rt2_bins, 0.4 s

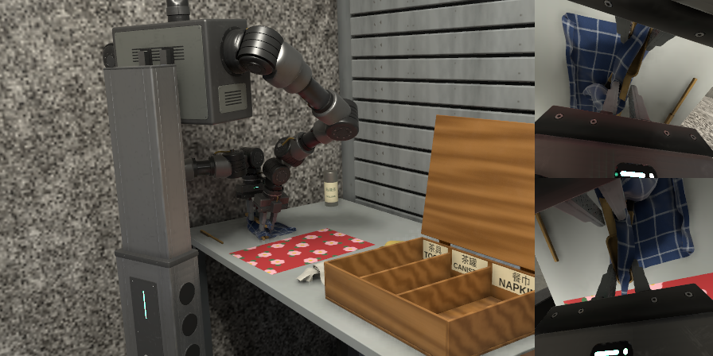R 378 -18 41, 6 30 -95, 91 -41 -7, 26. L 410 55 60, -2 -3 -100, -93 38 0, 18. Base. Camera -1256 -1229 639, 79 58 -21, 58 -81 -6

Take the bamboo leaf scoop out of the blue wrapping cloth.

0 128 128 128 128 128 128 255 128 128 127 128 128 128 222 128 128 128
